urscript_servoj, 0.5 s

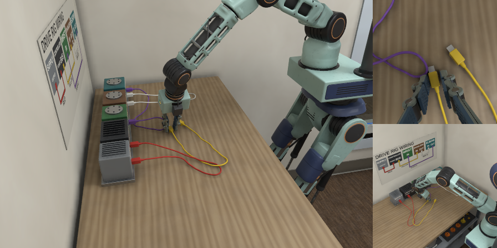R joints -23 58 -12 77 -18 50 110, 620 45 24, 6 -41 -91, -99 -15 0, 23. Torso joints 383. Base. Camera 736 1088 649, -14 -85 -51, -98 19 -3
servoj([-0.4026, 1.0168, -0.2119, 1.3501, -0.3218, 0.8707, 1.9221])
rq_move(212)
set_torso([0.383])
set_base([0.000, 0.000, 0.0000])

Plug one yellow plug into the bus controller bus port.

servoj([-0.4049, 1.0185, -0.2138, 1.3509, -0.3216, 0.8680, 1.9238])
rq_move(231)
set_base([0.000, 0.000, 0.0001])
